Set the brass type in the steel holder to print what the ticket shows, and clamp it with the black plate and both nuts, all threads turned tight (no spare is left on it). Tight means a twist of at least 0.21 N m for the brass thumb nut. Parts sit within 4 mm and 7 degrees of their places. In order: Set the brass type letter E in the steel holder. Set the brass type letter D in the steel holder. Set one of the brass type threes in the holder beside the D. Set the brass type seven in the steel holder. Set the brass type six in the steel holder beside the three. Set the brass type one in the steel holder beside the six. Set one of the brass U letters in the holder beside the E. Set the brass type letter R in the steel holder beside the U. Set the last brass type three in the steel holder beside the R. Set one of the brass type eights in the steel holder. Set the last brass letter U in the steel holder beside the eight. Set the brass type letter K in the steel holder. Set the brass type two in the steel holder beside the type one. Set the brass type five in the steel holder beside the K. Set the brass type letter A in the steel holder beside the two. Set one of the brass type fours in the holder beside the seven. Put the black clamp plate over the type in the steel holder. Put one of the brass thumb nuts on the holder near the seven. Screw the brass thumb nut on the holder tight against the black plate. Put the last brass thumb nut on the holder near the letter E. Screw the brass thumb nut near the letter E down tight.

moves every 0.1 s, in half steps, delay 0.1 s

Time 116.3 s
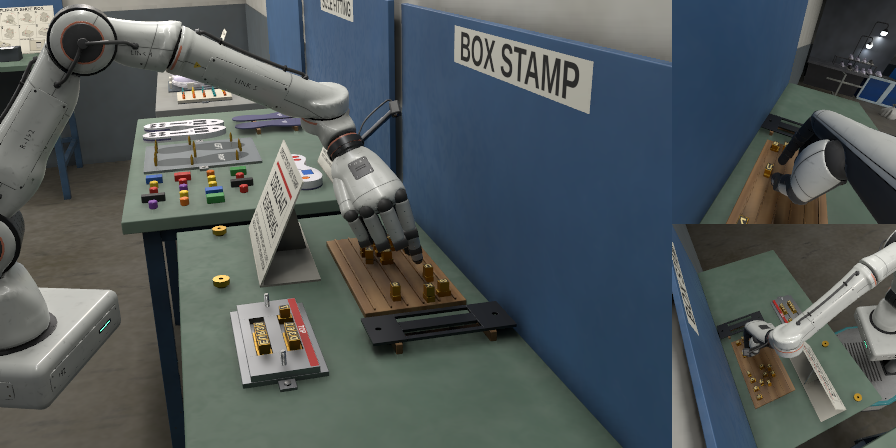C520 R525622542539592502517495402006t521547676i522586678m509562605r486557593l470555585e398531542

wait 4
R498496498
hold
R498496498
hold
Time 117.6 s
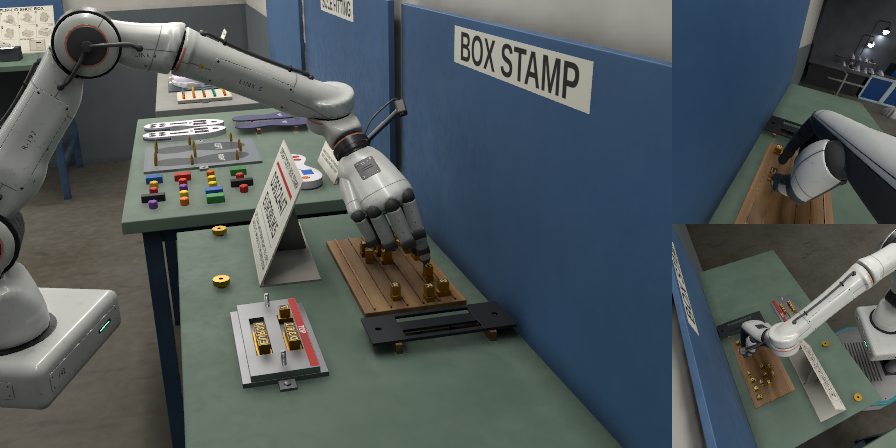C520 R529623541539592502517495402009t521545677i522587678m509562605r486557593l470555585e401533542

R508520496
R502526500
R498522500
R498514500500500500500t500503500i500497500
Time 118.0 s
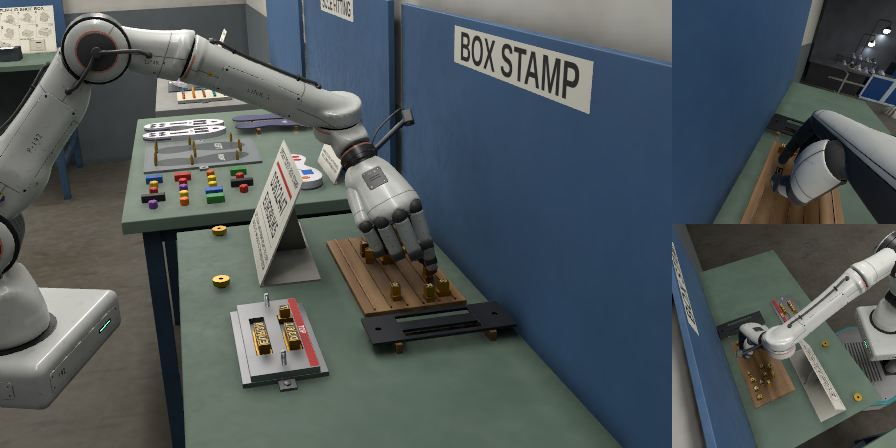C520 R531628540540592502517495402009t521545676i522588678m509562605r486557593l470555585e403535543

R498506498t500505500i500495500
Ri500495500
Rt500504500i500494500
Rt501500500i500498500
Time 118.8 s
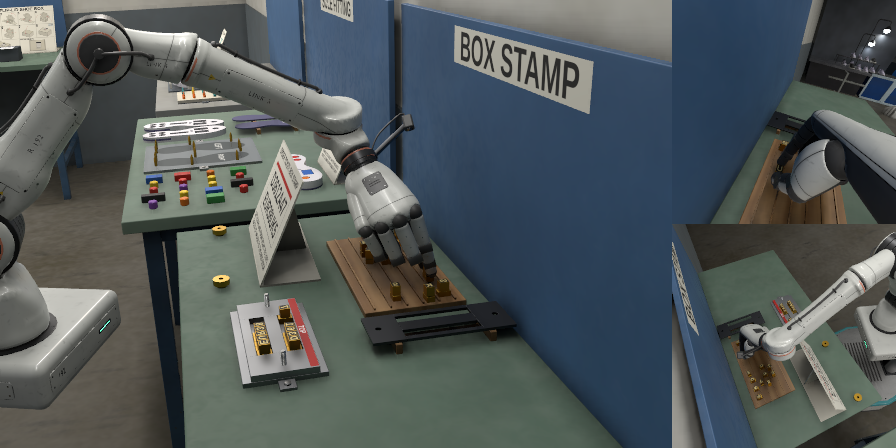C520 R531629541539592502517495402002t521548676i523582678m509562602r486557591l470555582e404535543

R492466494500498500500m500500495r499500496l501501496
R484458490498492504500t501506499r499500496
R467464477496478508500m500500496r500501497l500501497
R447476462496464514500
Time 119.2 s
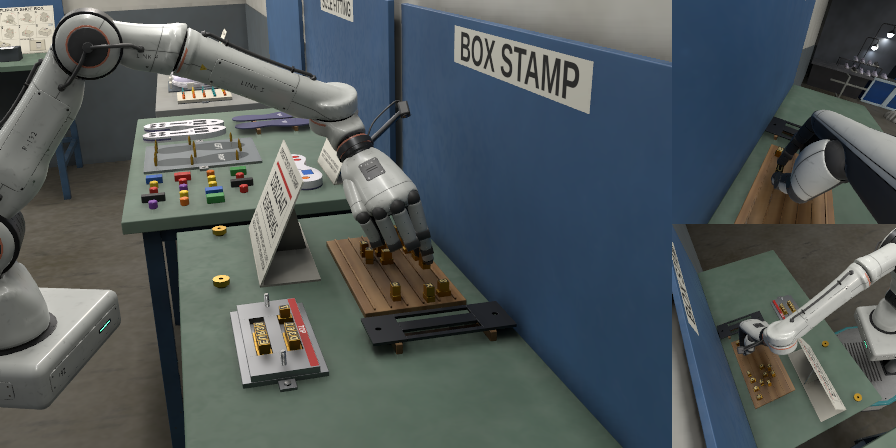C520 R527621538537593503525494403002t521548677i523582678m509562596r486557586l470557577e397530540

R428488448497452518500m500501498r500502498
R422492446497446518500
R420494445499446516500
R426496448502450514500
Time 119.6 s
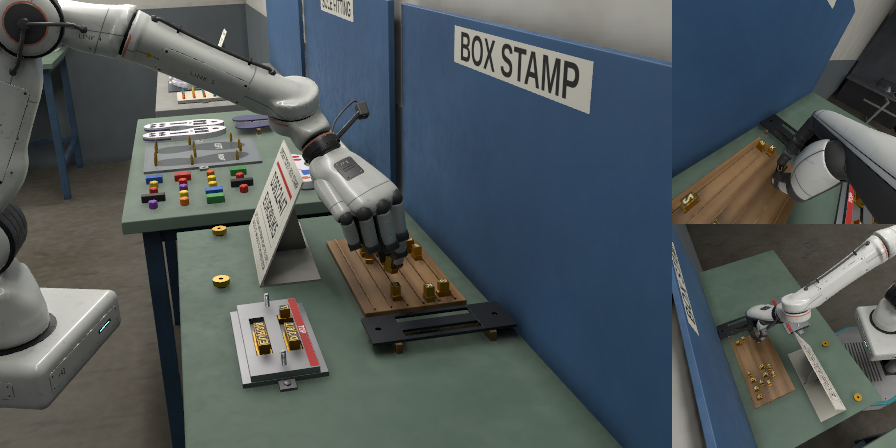C520 R511620528521597512560497420003t521549677i523582678m509563595r486559584l470557576e379520531

R435496454502456512500
R447496462504464510500
R453496466504468508500
R455498469504468508500
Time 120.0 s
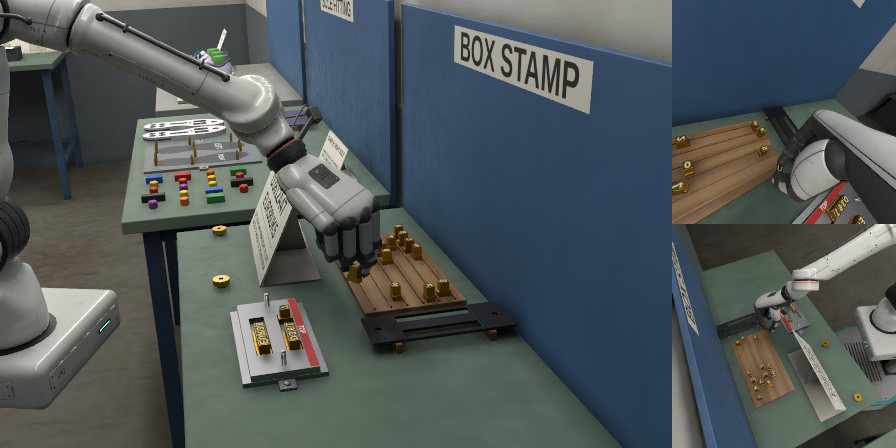C520 R498620520510598519581503441003t521549677i523582678m509563595r486559584l470557576e367517526

R457496471504470508500
R459496471506472506500
R459498473506472506500
R459498471506470506500
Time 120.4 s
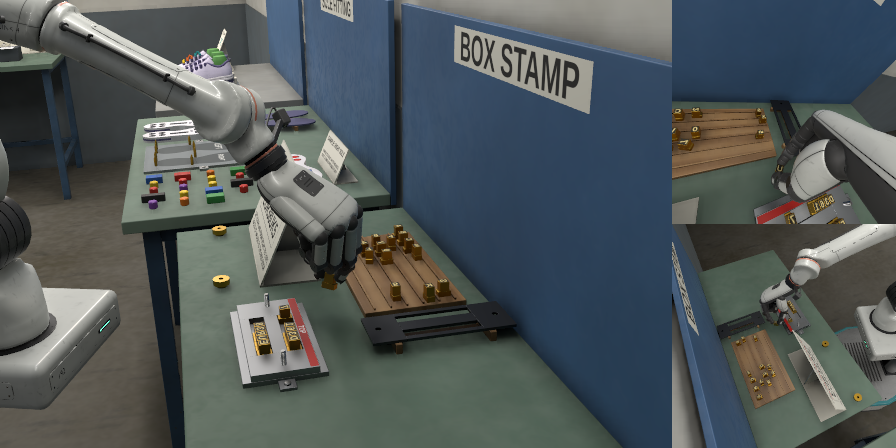C520 R489620514500597523591509460003t521549677i523582678m509563595r486559584l470557576e362516525

R457498471508470506500
R453500468510468504500
R453500469512466504500
R449502466512464506500
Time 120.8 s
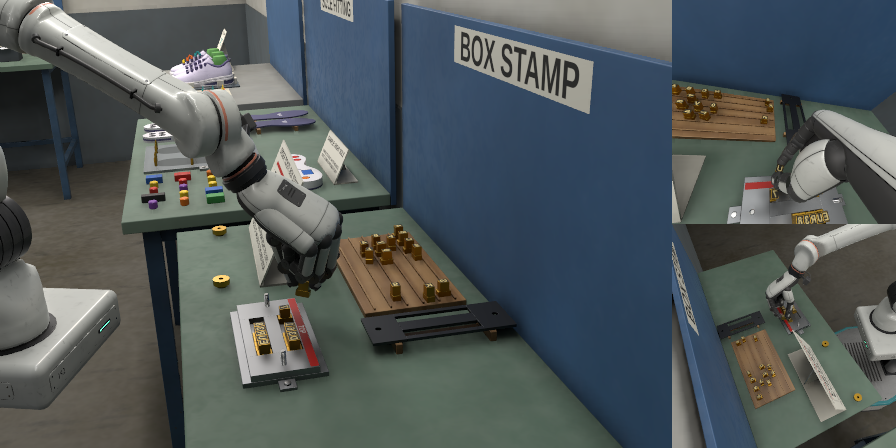C520 R479619507492596528598513484002t521549677i523582678m509563595r486559584l470557576e361516523

R443506460514460506500
R439510458518458505500
R451512466516466505500
R467510479510478504500
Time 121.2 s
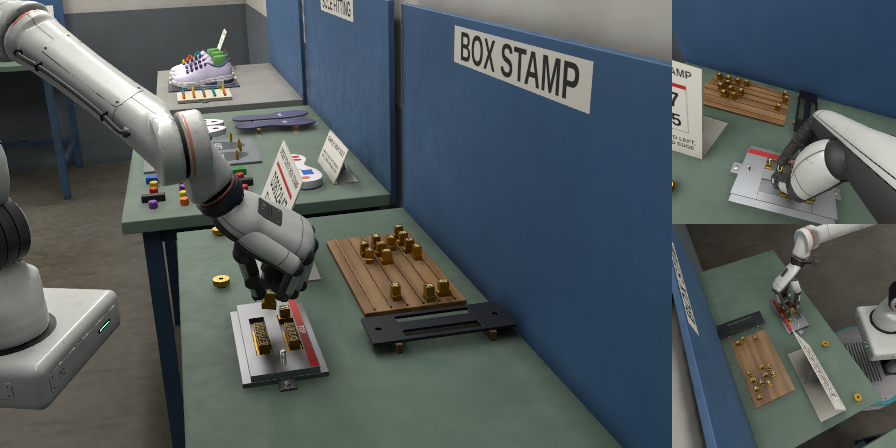C520 R467621500481592534598515512002t521549677i523582678m509563595r486559584l470557576e366517518

R482506489506488504500
hold
R498500500
hold
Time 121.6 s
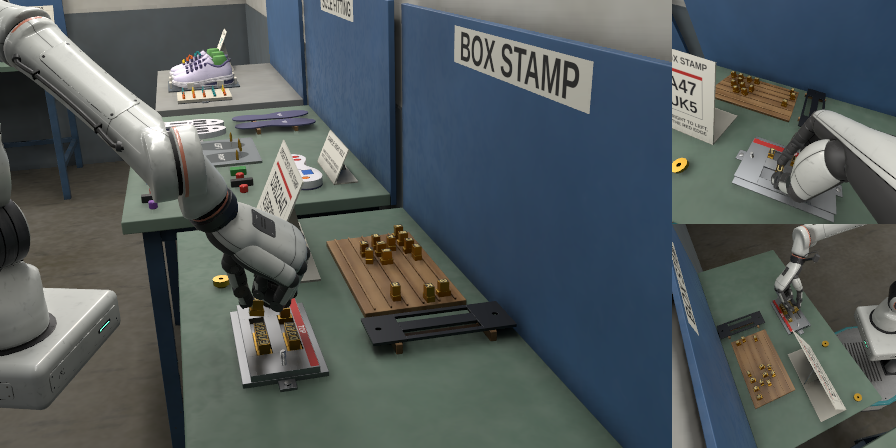C520 R464622498478591535597517518002t521549677i523582678m509563595r486559584l470557576e368518516

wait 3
R498500500
R498500502
hold
hold
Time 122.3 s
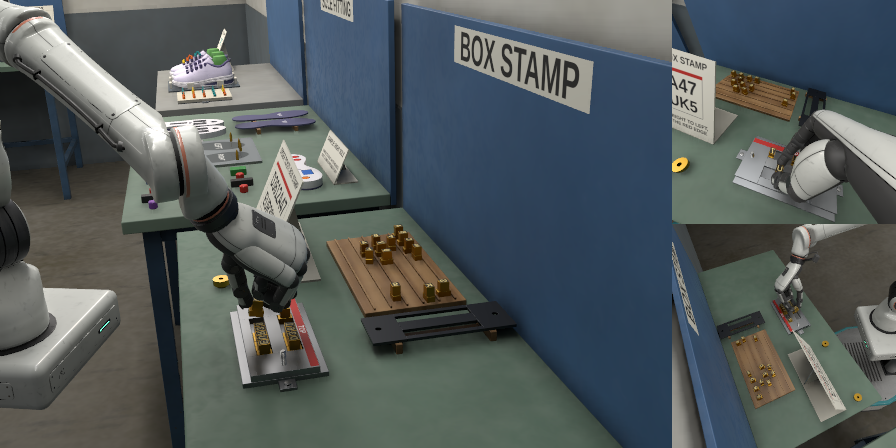C520 R464622499478591535597517518002t521549677i523582678m509563595r486559584l470557576e368518516

hold
R500506500
R500514498498502500500
R500520500
R500520500
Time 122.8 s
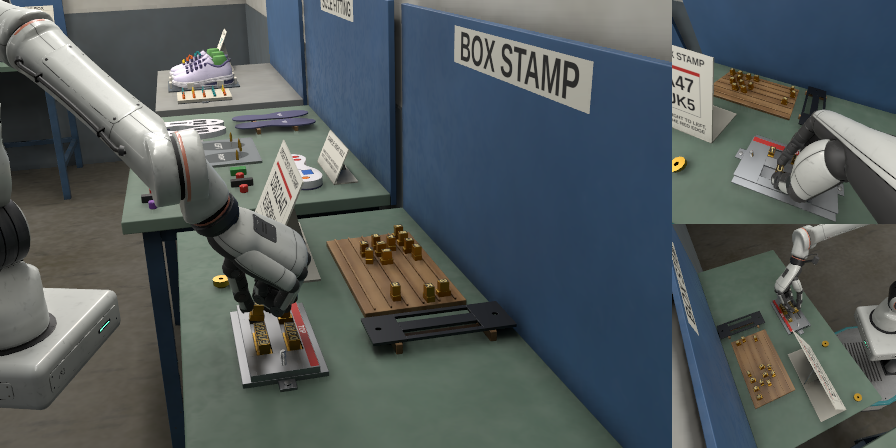C520 R465625498478591534597517517002t521549677i523582678m509563595r486559584l470557576e369518515

R500518500500500498500
R498512500
R500506500
R502500500500500496500
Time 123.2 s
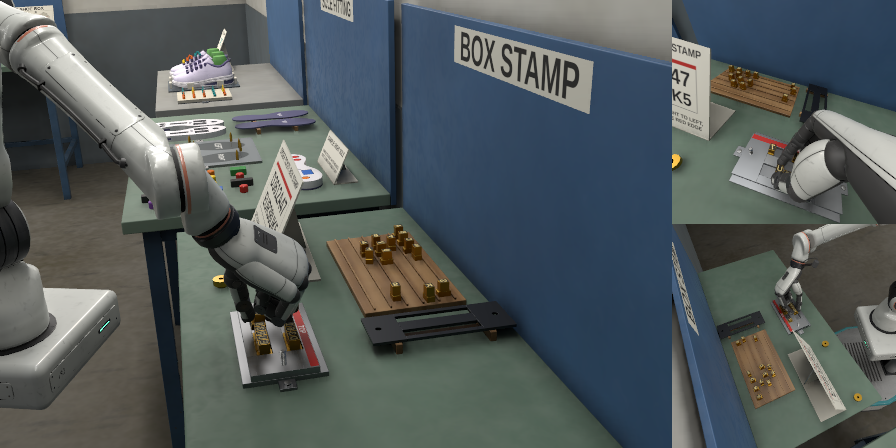C520 R465628498478591535597516517002t521549677i523582678m509563595r486559584l470557576e370519515

R496498500502500486500t502507499i500495499
R490498500505500476500
R486500500507500472500
R486502498507500474500
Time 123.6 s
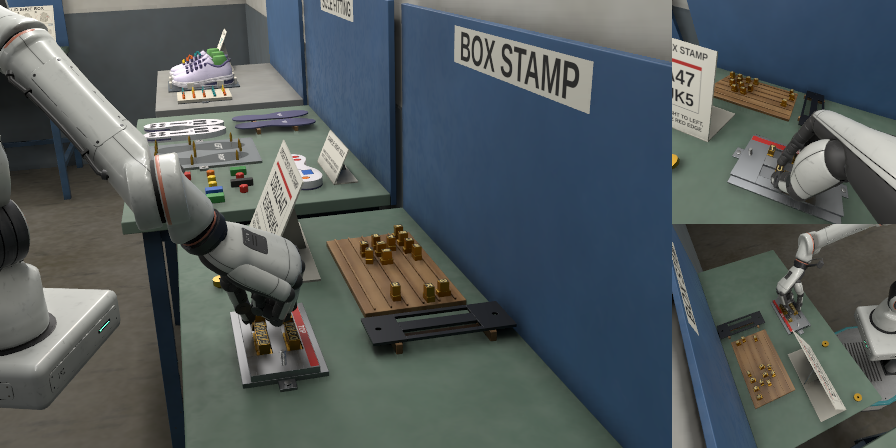C520 R464628498492592537598501518002t522549677i522582679m509563595r486559584l470557576e366518516

R492506496505502484500
R498506496
R500506496
R500506496
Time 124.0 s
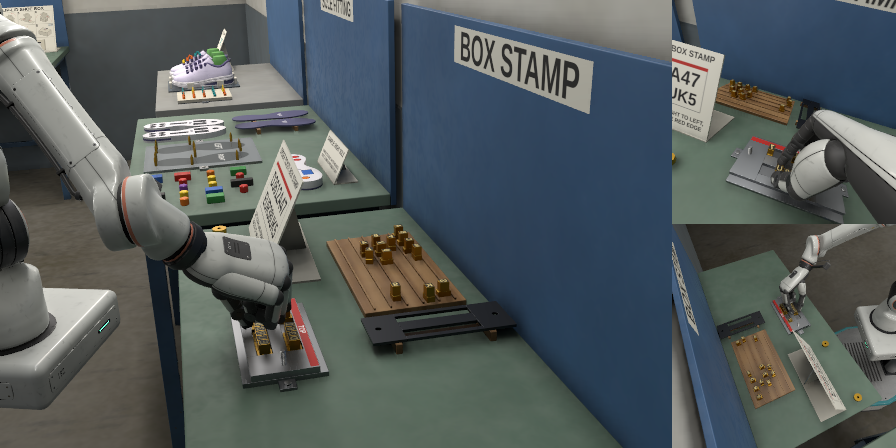C520 R464629498499592539598494517002t522549677i522582679m509563594r486559584l470557576e365518516

hold
R498504500
Rt499506498i501494498
hold
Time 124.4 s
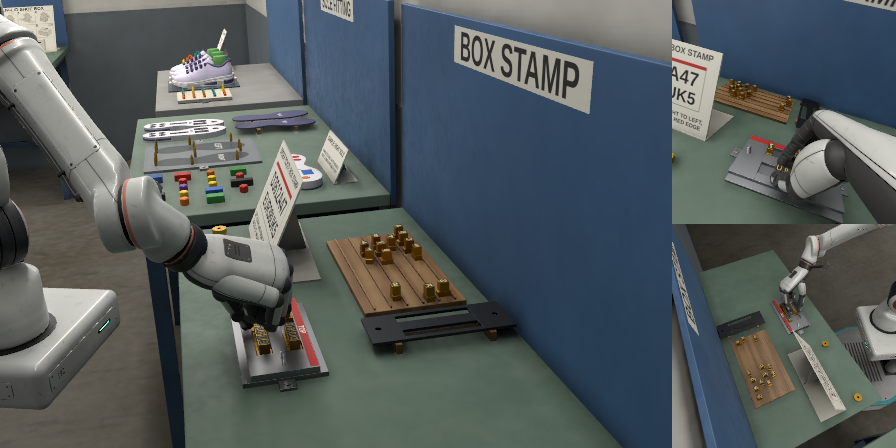C520 R464630497499592539598494517002t523550677i522582679m509563594r486559584l470557576e366518515

hold
R500504500t499503499i500497499
Rt500500501i500500501
Rt500499500i500501500
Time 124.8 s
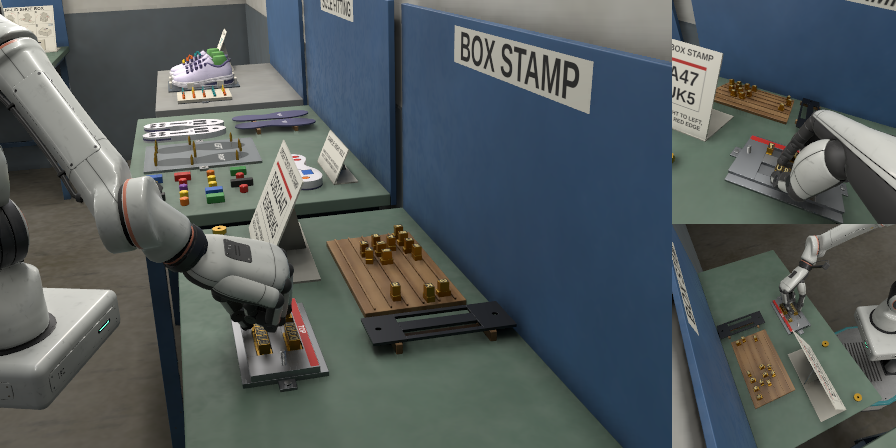C520 R464630497499592539598494517003t523549677i522583679m509563595r486559584l470557576e366518515

R498502500t500498500i500502500
R498494502t499497500
R500482502t499496500i499503500
R508468504498506500500t499496500i499505500m500500503r500499503l500499502
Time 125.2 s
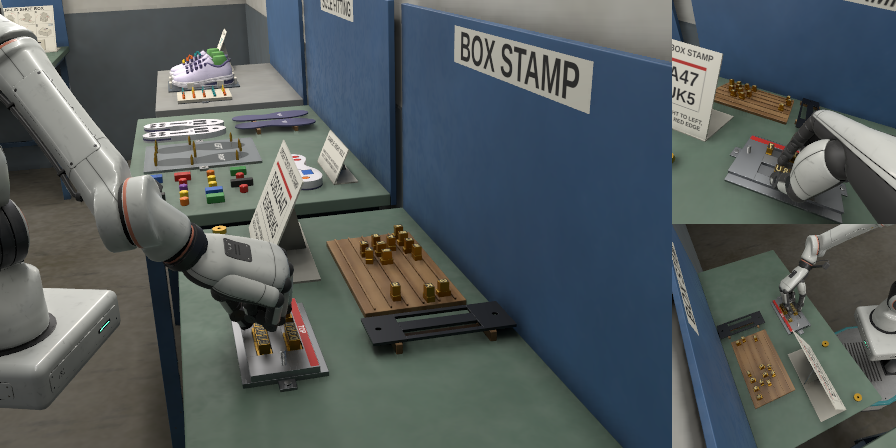C520 R464628497499592539598494517006t523546677i522585679m509563595r486559584l470557576e365518515

R520462509496514504500t499500499i500502499m500498505
R537472519492526508500i500500499m500498506l500499502
R553486528490538510500t499502500m500498505r500500503l500500502
R555492528490540508500m499500503l500500502
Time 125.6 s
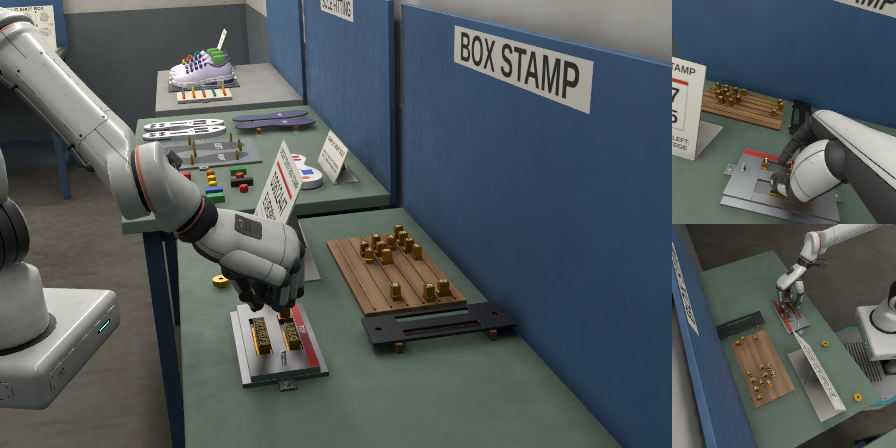C520 R472623501500594535600500498006t522546676i522586678m509561601r486558587l469556579e360516521

R547492524490534504500t499501500m499500503r500500503l501500502
R541494519490532502500m499501503r499500503l501500502
R537496517492530502500m500501503l501500502
R537496517492528502500r500500503l500500503
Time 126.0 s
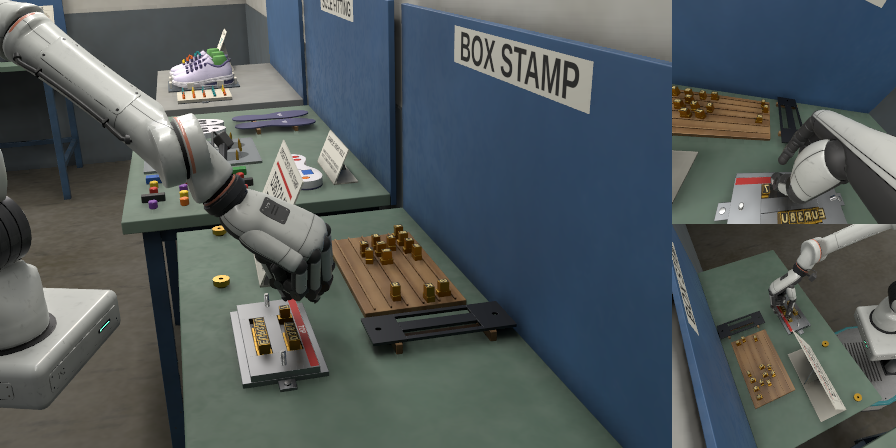C520 R482622505504596529596503474006t521547677i522586678m509561605r486558591l470556582e359516524

R535496517492526502500
R533496517494524500500r500499502
R531498517494524500500l501499501
R532498515494524502500
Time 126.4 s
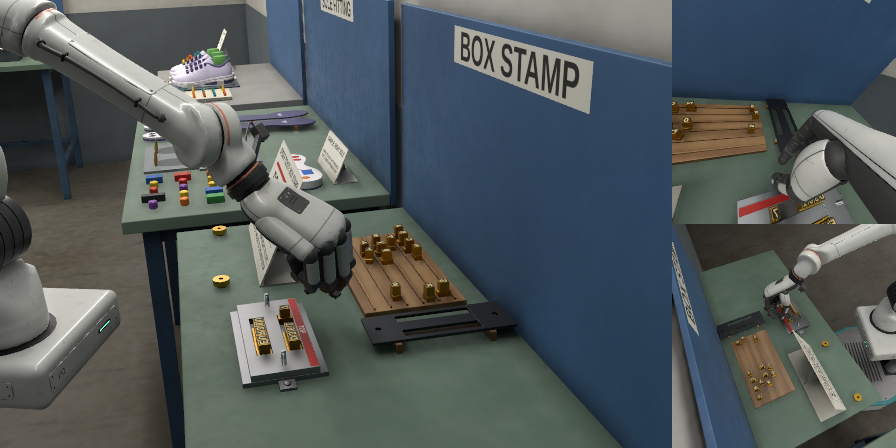C520 R489622508508597523590503456006t521547677i522586678m509562605r486557594l469556584e361516524

R533496517496524502500
R535498517496526500500
R537498517494528500500
R537498517494530500500
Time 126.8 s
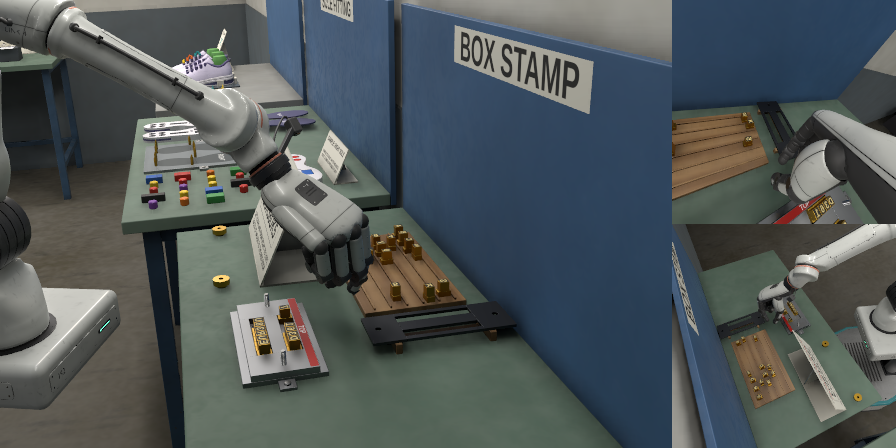C520 R497622511511598518580503440006t521547677i522586678m509562605r486557594l470555585e367517525

R539496517494530500500
R553496524494540500500
R571498532492554498500
R581502539492560496500
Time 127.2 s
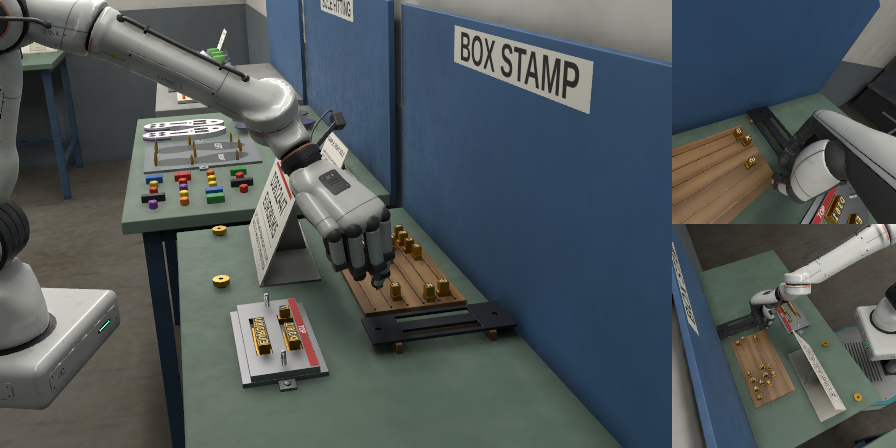C520 R509621516515598510558500418006t521547677i522586678m509562605r486557594l470555585e381521529

R581506539494560494500
R561508528496548496500
R541506519496534496500
R520502509498516498500
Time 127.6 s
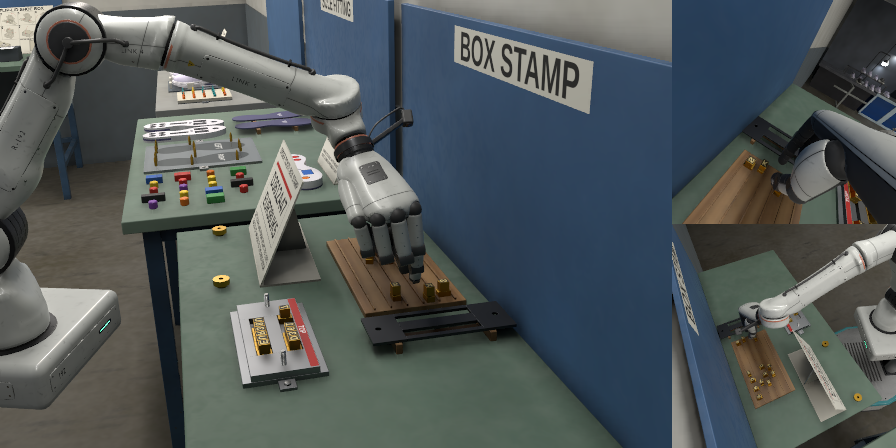C520 R524622522520598500524495403006t521547677i522586678m509562605r486557594l470555585e401531536

R506500502500504498500
R498498498
hold
hold
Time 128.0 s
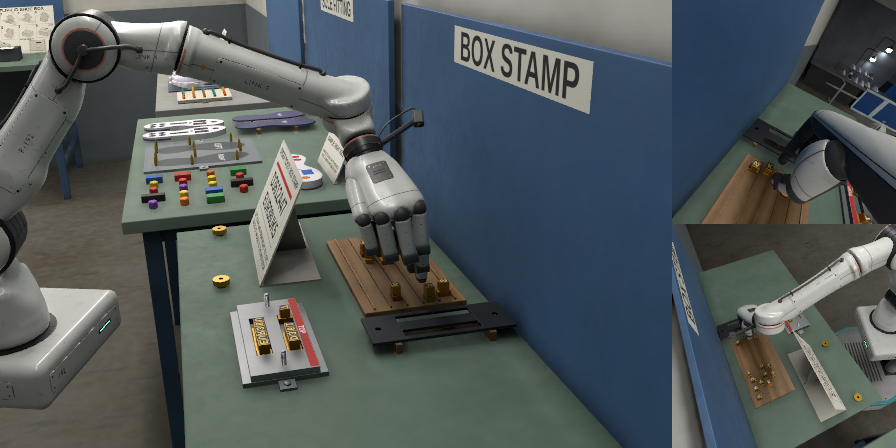C520 R525622523521598499522494403006t521547677i522586678m509562605r486557594l470555585e402532536

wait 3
R498498496
hold
R498496498
hold
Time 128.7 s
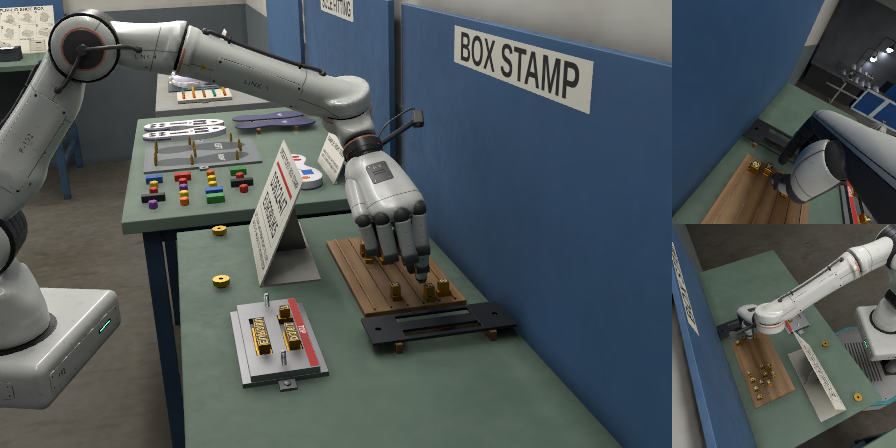C520 R525622522521598499523495403006t521547677i522586678m509562605r486557594l470555585e402532536

hold
R510504496t500498500i500502500
R520512493
R520520493t500498500
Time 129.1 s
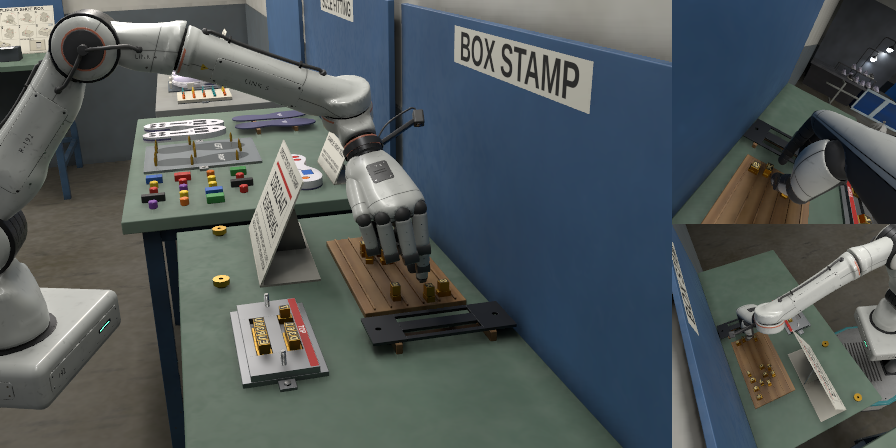C520 R526622522521598499523495403006t521547677i522587678m509562605r486557594l470555585e402533536

R514524494
R506522498
R502516498t500503500i500498500
Rt500505500i500496500
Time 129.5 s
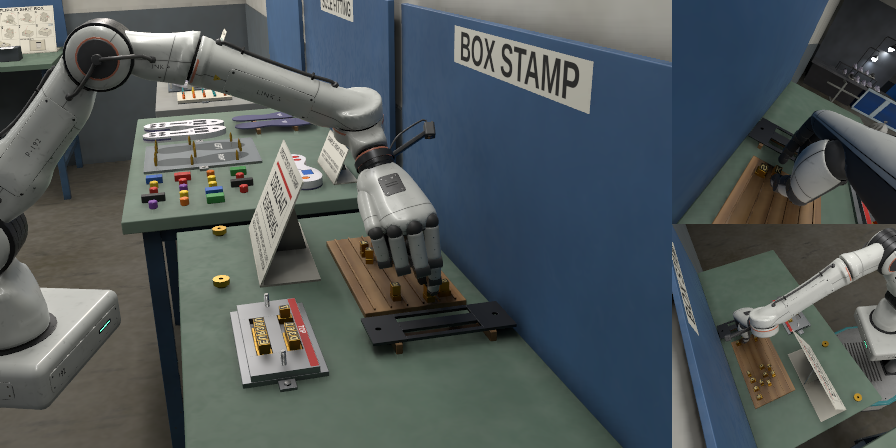C520 R529628521521598499523495403009t521545677i522588678m509562606r486557594l470555585e407536536

Rt500505500i500495500
Rt500505500i500495500
Rt500499500i500495500
Rt500503499i500497499m500500499r500500499l500500499
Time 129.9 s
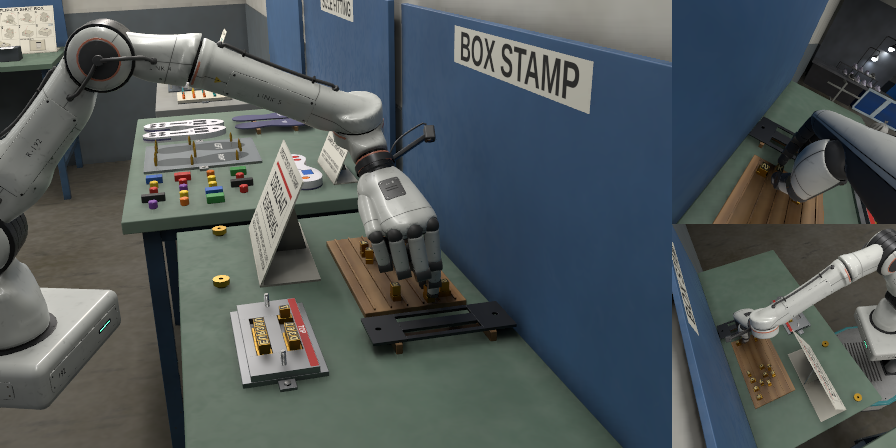C520 R530629521521598499523495403003t521549677i522584679m509562606r486557594l470555585e407536536

Rt501505498i501496498m500500495r500500496l500501497
R498488500t501507498l501500496
R496476500t501508499i501495499m500500495r500500496l501501496
R488462498500506500500m500500496r500500496l501501496
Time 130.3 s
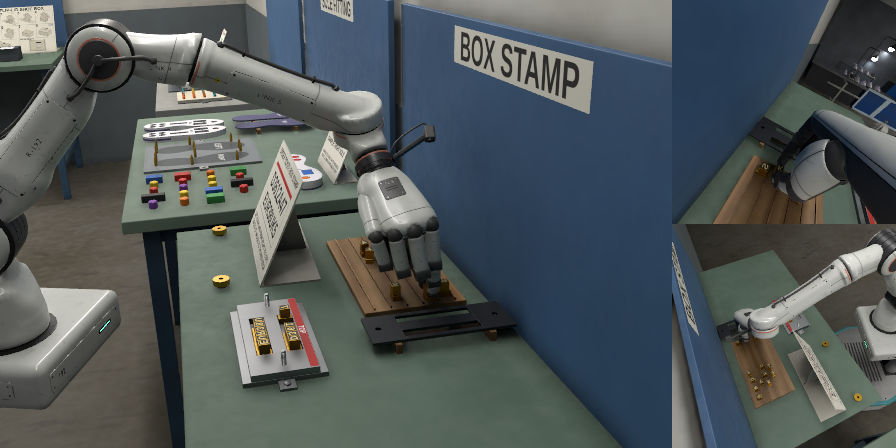C520 R530627521521598499523495403002t521549676i523583678m509562601r486557590l470556581e406536536

R476458493502514500500t500506499m500500496r500501496
R452466486504532500500m500500496r500501497l500501497
R427482480506550500500
R409494477508560500500t501506498m500500497r500502498
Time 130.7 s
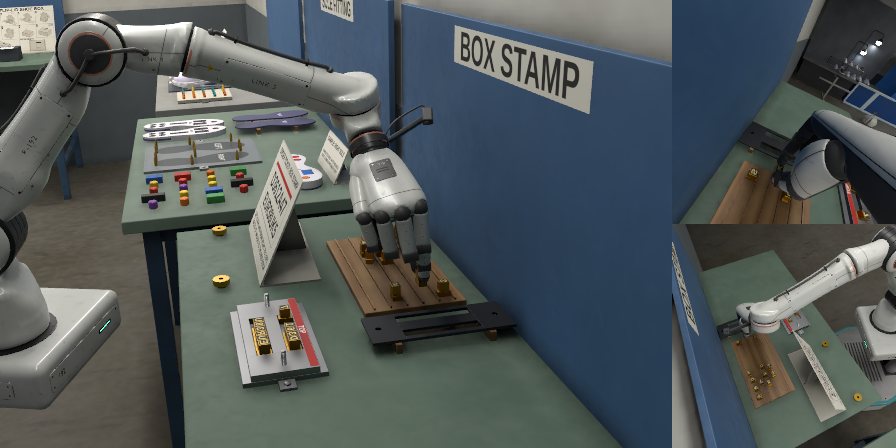C520 R522620519521598498506497400002t521550677i523583679m509563596r486557586l470557577e403533536

R401494473508566498500
R397496471508570498500
R399498473508568500500
R399498475508568500500
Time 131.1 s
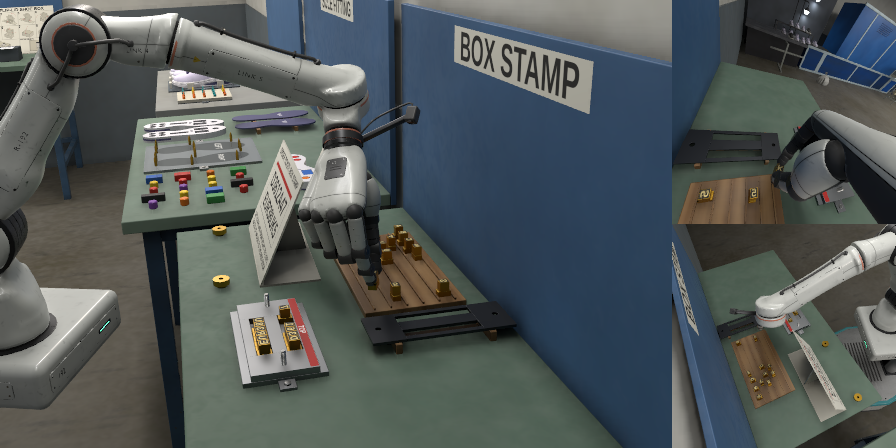C520 R504619514523597494463503407002t521550677i523583679m509563594r486559585l469557576e399530535

R397498473508568498500
R397498473508568496500
R397500473508568496500
R399504473508568496500
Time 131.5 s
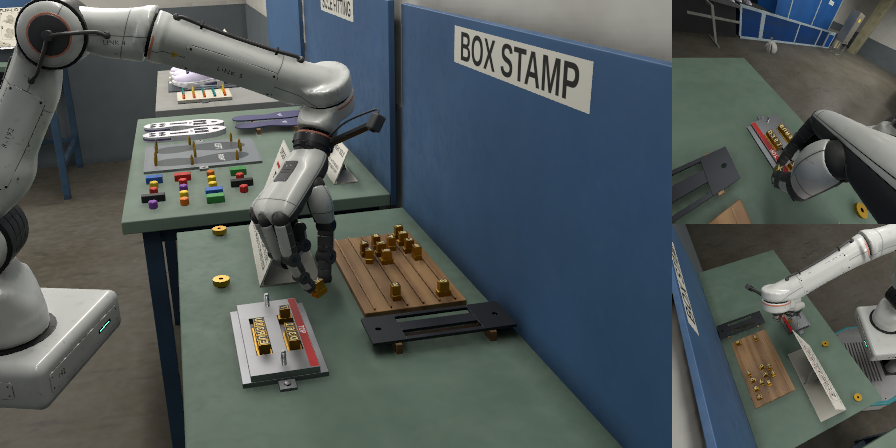C520 R480619508522597489420512441002t521550677i523583679m509563594r486559584l469557576e389525530

R407510475508564496500
R429512482506548496500
R452510488504530498500
R476506493502514502500
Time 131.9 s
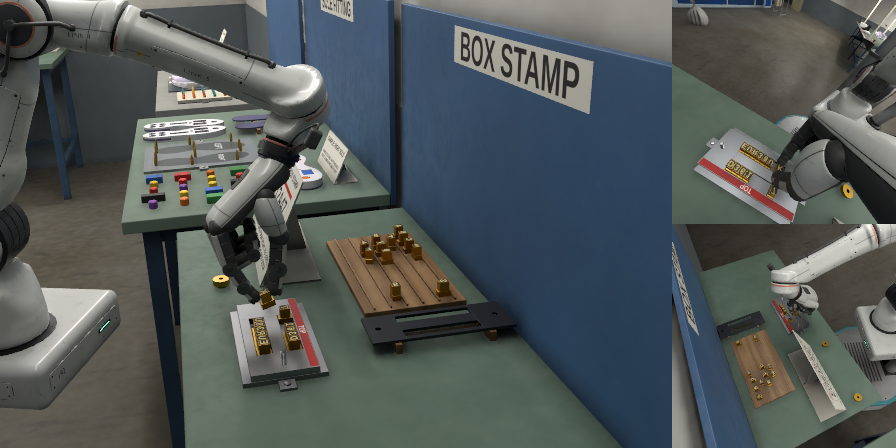C520 R463621504522596485404518478002t521550677i523583679m509563594r486559584l469557576e382521526

hold
hold
hold
hold
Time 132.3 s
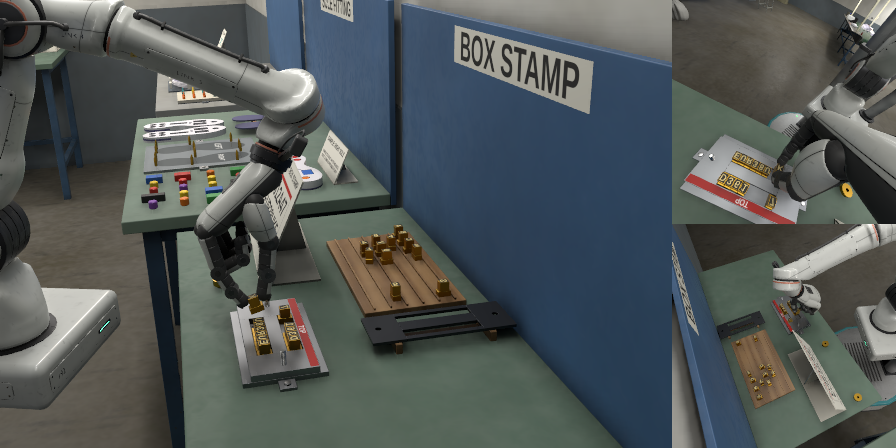C520 R461622503520597484403517482002t521550677i523583679m509563594r486559584l469557576e382521526

R498504498502504500500
R500512498504506500500
R500518498
R498520498
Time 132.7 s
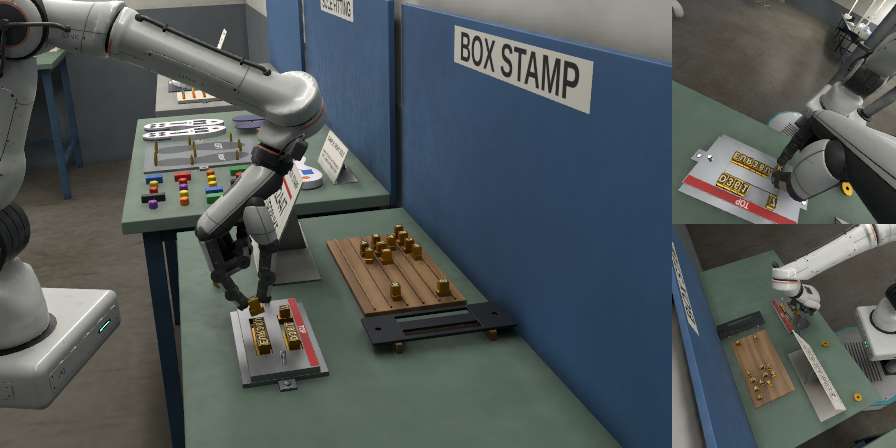C520 R461624503519597485403517485002t521550677i523583679m509563594r486559584l469557576e384522526

R496518500
R498510500
R496504498500500500500
R496500498500500504500
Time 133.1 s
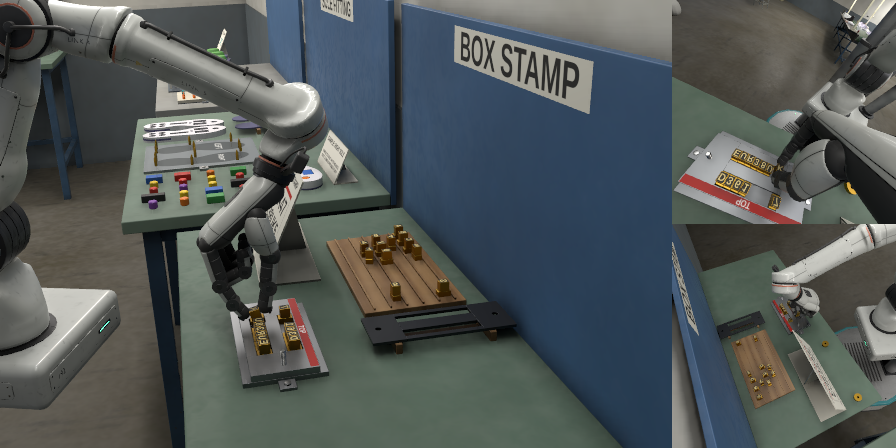C520 R461627503519597485403517485002t521550677i523583679m509563594r486559584l469557576e385522526

R500500500498500514500
R508500502495500522500
R512502502493500528500
R510504500493500526500
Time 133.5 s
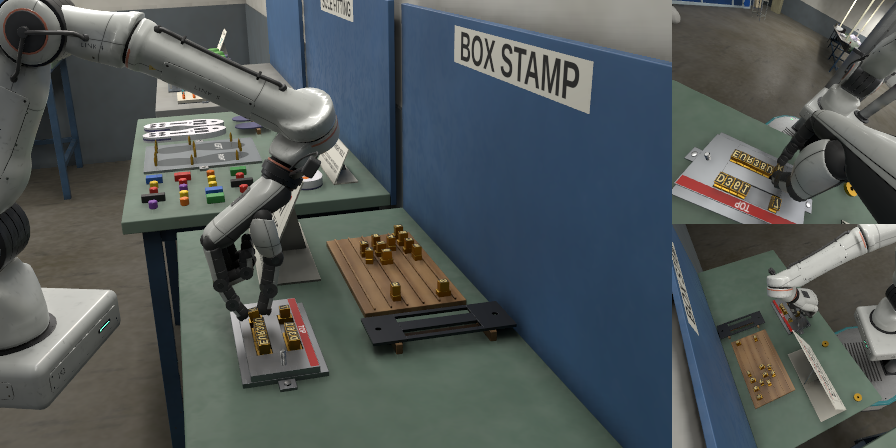C520 R461627503508598483401505484002t521550677i523583679m509563594r486559584l469557576e394527526

R508506500495500516500
R502506498498500506500
R500506496
R500506494
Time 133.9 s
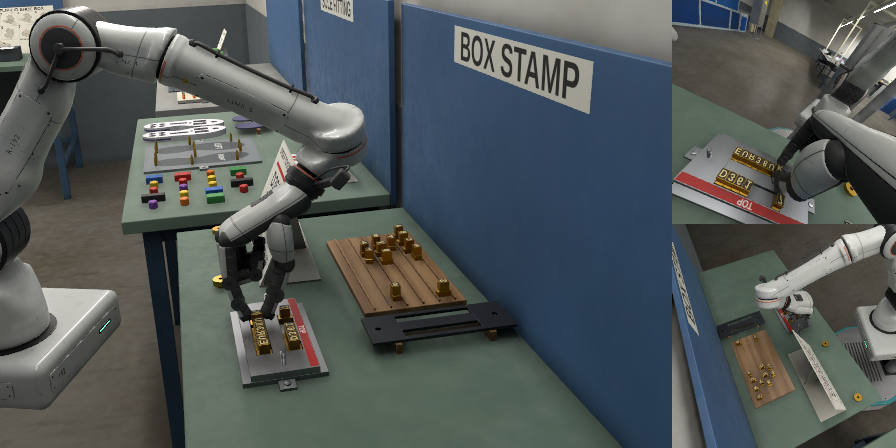C520 R462629503497598481401494484002t521550677i523583679m509563594r486559584l469557576e400531526

hold
R498502498
Rt502506499r499500499
hold
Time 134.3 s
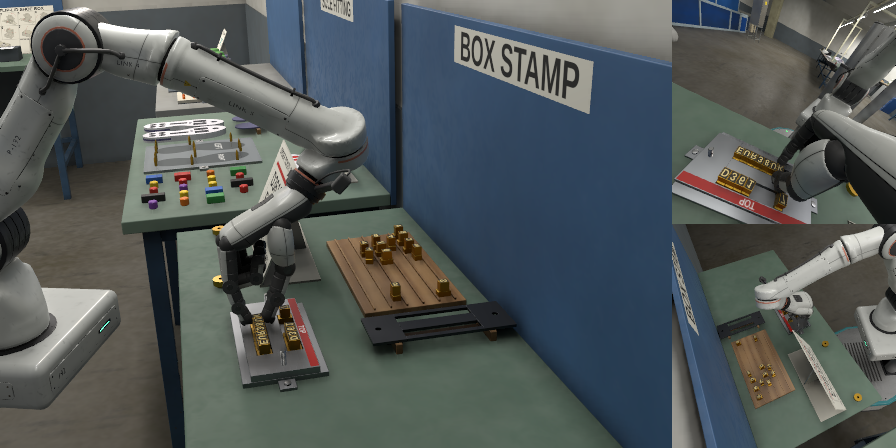C520 R462630502498598480401494484002t521550677i522583679m509563594r486559584l469557576e400531526

hold
Rt501503499i500497499
R498502498t500500499i500499500r501500500
Rt500499500i500501500
R498498498t500498500i500502500
R498490498t500497500i500502499
R500478500t501497500i500503500
R506468506500492500500t500497500i499504500
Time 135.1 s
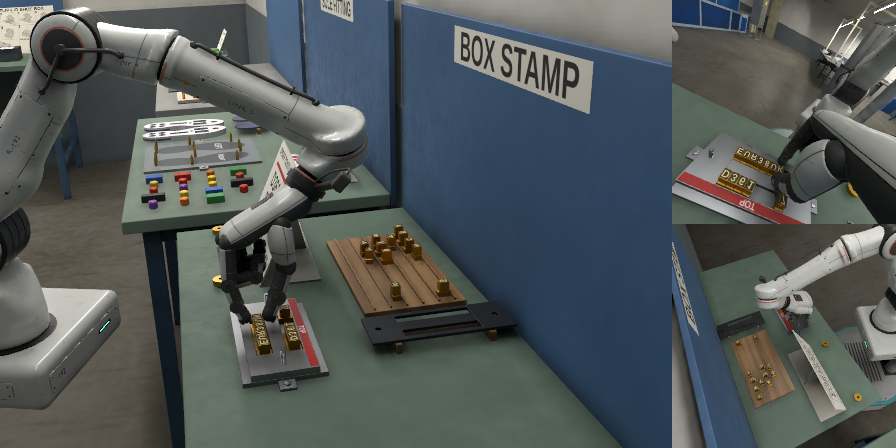C520 R463628502498598480401494484006t521547676i523585678m509563594r487559584l470557576e400531526

R512464514502480502500t501500500i499501500m500499504r499499503l500499502
R527472525504458508500m500498506r499499507
R543486537504440510500m500498506l500499502
R553494548506428510500m500499505r500499506l500500502
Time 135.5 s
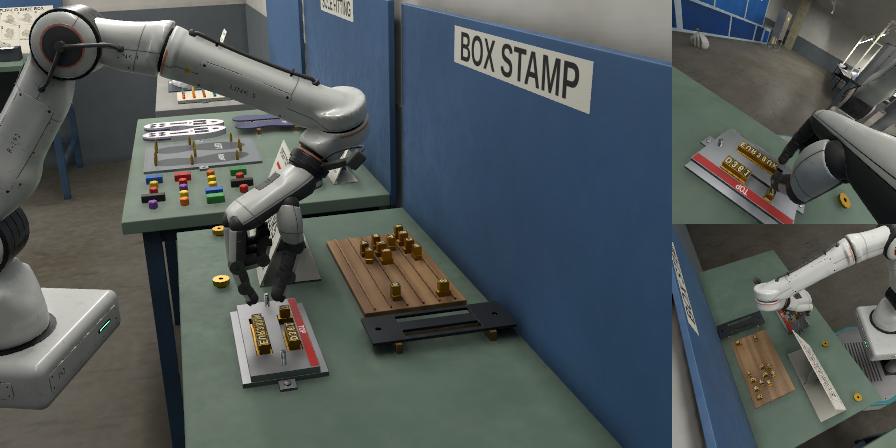C520 R469622507498598483411491456006t521547676i522587678m509561600r486558590l469556578e400530530

R554496550506422510500i500499500r500500503l500500502
R556496550506418510500m500500503r500500502l501500502
R554498550506420508500m499501503r500500501l501500502
R554496550506420506500l501500502
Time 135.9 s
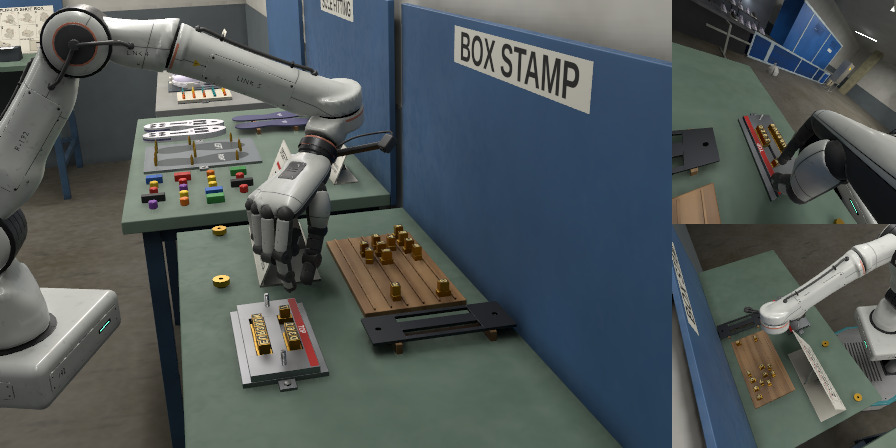C520 R481622518499599487451488414005t521547676i522586678m509560604r486557593l470556581e398530537

R556496552506418504500m500502502l500500503
R556496552506418504500m500501501
R556496552506418504500
R554496550506418502500l501499501
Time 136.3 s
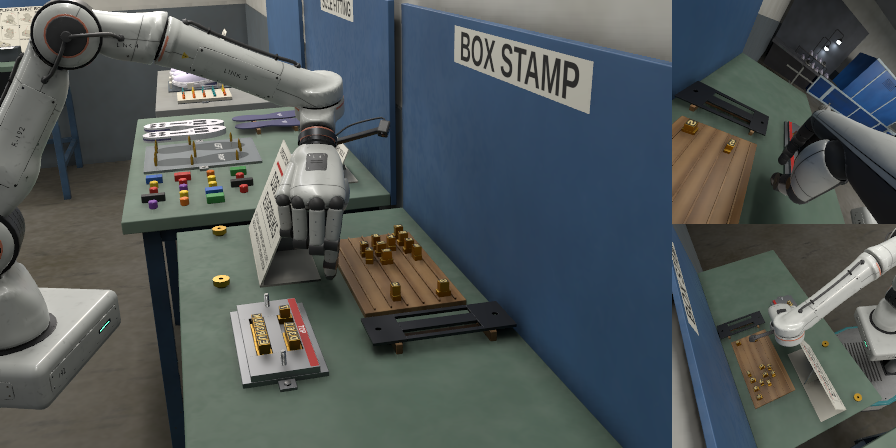C520 R494622530499599490510490401006t521547676i522586678m509562605r486557594l469556584e392527540

R554496550506418500500
R554494552506418500500
R554494552506418500500
R554496550506420498500
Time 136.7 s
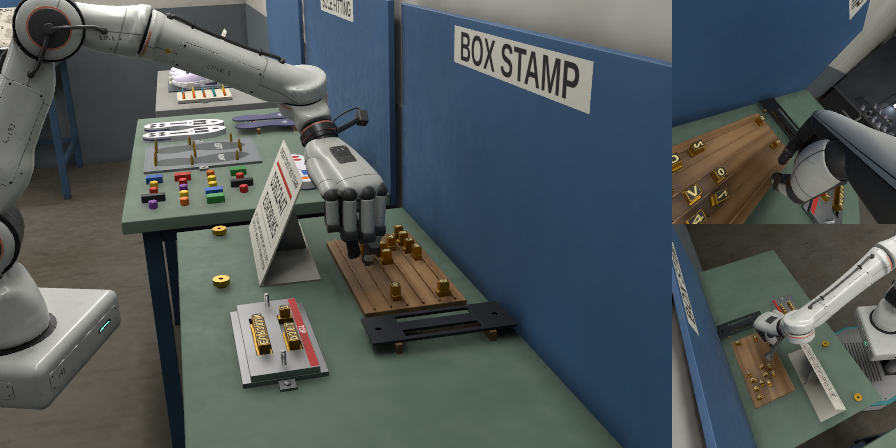C520 R506621541501600493566494425006t521547677i522586678m509562605r486557594l470555584e387524538

R553496548506422496500
R549496544506426496500
R543496539506434496500
R539496535506442496500
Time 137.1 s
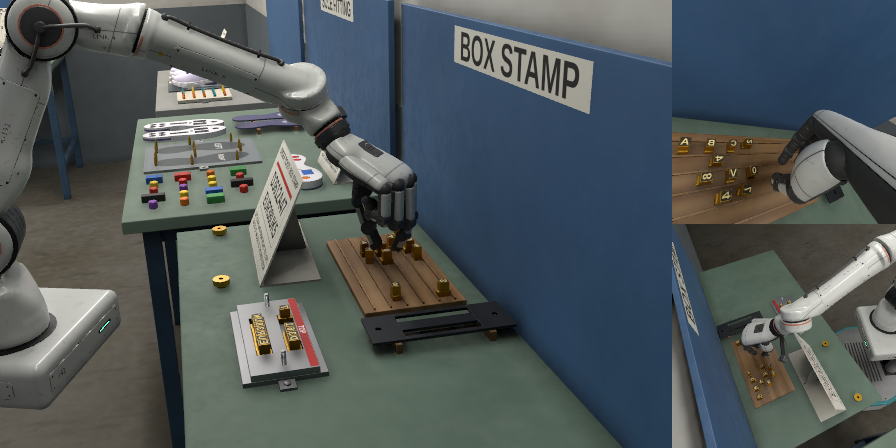C520 R516621551502600496594496465006t521547677i522586678m509562605r486557594l470555584e387524536

R535498529506450496500
R531502523506456496500
R529502521504460496500
R525502519504464496500
